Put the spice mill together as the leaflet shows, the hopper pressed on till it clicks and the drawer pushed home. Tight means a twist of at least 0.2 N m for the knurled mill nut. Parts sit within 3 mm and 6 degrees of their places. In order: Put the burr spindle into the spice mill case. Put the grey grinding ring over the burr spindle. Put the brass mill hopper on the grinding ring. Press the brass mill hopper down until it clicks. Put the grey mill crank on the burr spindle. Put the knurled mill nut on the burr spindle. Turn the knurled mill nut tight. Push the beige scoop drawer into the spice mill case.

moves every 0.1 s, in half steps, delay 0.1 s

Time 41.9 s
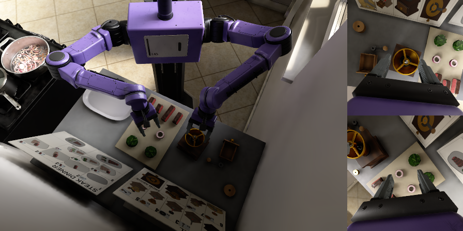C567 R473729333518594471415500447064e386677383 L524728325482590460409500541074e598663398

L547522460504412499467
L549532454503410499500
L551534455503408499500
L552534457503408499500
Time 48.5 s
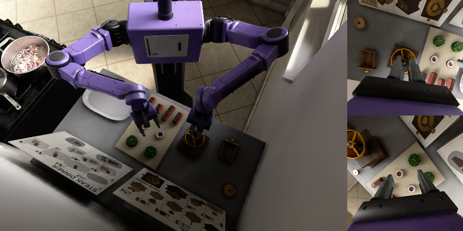C567 R473729333518594471415500448064e386677383 L521725325485593465409500541022e594662396

hold
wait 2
L500502500
L500506500503500499500
L500510500
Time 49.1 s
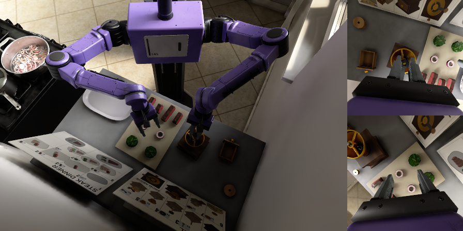C567 R473729333518594471415500448064e386677383 L521726325485593466409500541022e594662396

L500514500
L501514498
L500514500500498500500
L500514500
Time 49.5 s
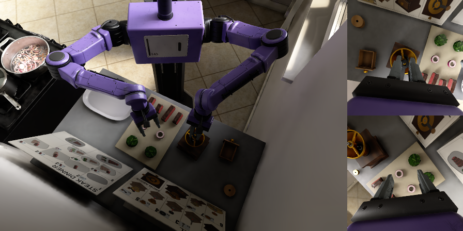C567 R473729333518594471415500448064e386677383 L521728325485593467409500541022e594663395

L500514500
L500514500
L500514500
L499514502
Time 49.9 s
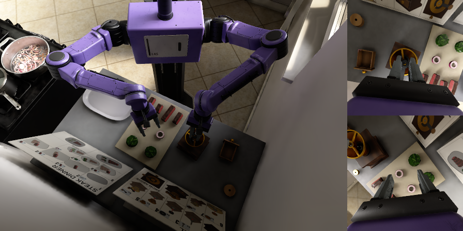C567 R473729333518594471415500448064e386677383 L521730325485593466408500540022e594663394

L499514502
L500514500
L500514500
L500514500
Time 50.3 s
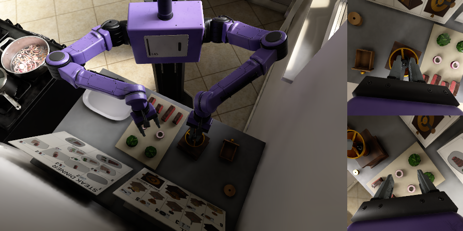C567 R473729333518594471415500448064e386677383 L521733325486593466408500540022e594664394

L500500500
hold
L500500500
hold
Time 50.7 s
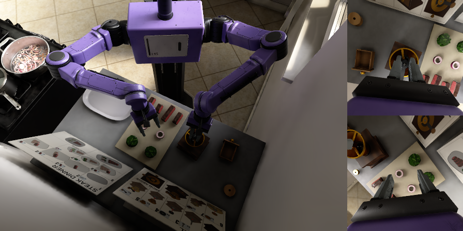C567 R473729333518594471415500448064e386677383 L521733325486593466408500540022e594664394

hold
hold
hold
L502500501500488500500
L502502501500472500500
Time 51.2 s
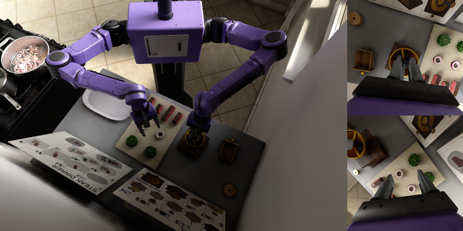C567 R473729333518594471415500448064e386677383 L521733325486593466408500540022e594664394

L502502501500460500500
L502502501500454500500
L502502501500452500500
L504502499500452500500
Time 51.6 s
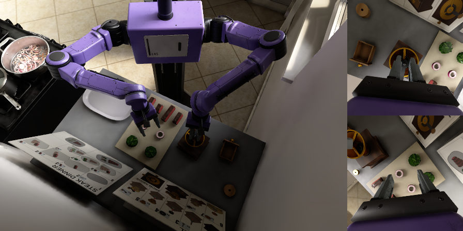C567 R473729333518594471415500448064e386677383 L521733325493593464402500519022e592663393

L504502499502452501500
L504502499502452501500
L504502501500450500500
L504502501500450500500
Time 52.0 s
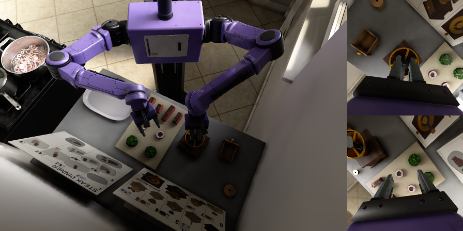C567 R473729333518594471415500448064e386677383 L522733325503593464400500492022e588660391

L504502501500450500500
L504502501501452498500
L502502501501452498500
L504502501500452500500
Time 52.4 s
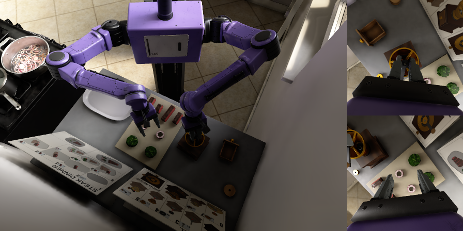C567 R473729333518594471415500448064e386677383 L522733325513593466407500464022e583659389

L504502501500452500500
L504500501500452500500
L503502503500452500500
L501502503500452500500
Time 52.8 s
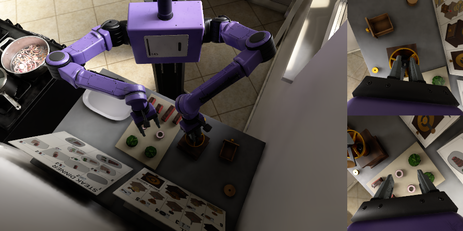C567 R473729333518594471415500448064e386677383 L523733325522593471420500440022e577658387

L501504503500452500500
L501504503500452500500
L501504503500464500500
hold
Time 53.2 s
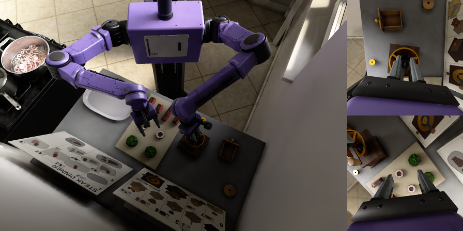C567 R473729333518594471415500448064e386677383 L523734326529593478439500420022e573658385

hold
L500500500500498500500
hold
hold
L500500500500500500520
